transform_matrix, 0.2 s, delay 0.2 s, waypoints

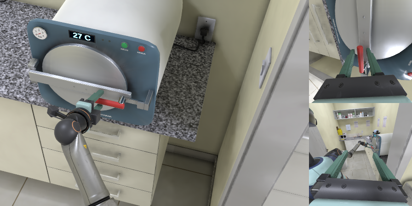R 270 -70 1355, 8 99 -7, 98 -9 -18, 80. L 515 651 1073, 91 -5 -42, 42 3 91, 36. Camera -257 359 1992, 66 10 -75, 23 -97 7
right matrix: 0.181 0.980 0.083 0.270 0.054 -0.094 0.994 -0.070 0.982 -0.176 -0.070 1.355; gripper: 0.080
left matrix: 0.031 0.420 0.907 0.515 0.998 0.035 -0.050 0.651 -0.052 0.907 -0.418 1.073; gripper: 0.036

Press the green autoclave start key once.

right matrix: 0.181 0.980 0.082 0.269 0.054 -0.094 0.994 -0.070 0.982 -0.175 -0.070 1.355
left matrix: 0.028 0.420 0.907 0.501 0.998 0.039 -0.048 0.652 -0.055 0.907 -0.418 1.079
